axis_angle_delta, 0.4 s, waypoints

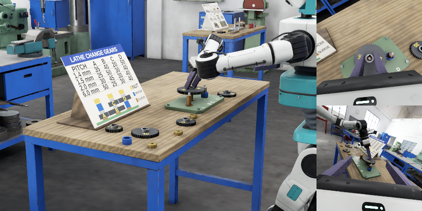R 367 -179 1035, 56 82 -7, 81 -54 22, 128. L 555 36 946, 51 -24 -82, -42 -91 1, 32. Base. Camera -395 2007 1441, 48 -84 -26, -87 -50 0

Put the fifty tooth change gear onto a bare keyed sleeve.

right position: -0.1 0.0 0.1; rotation: -0.17 -0.52 -0.84 0.2
left position: -0.2 -0.1 -2.6; rotation: 0.26 -0.93 0.26 0.4; gripper: 2.2
base: 0.0 0.0 0.0
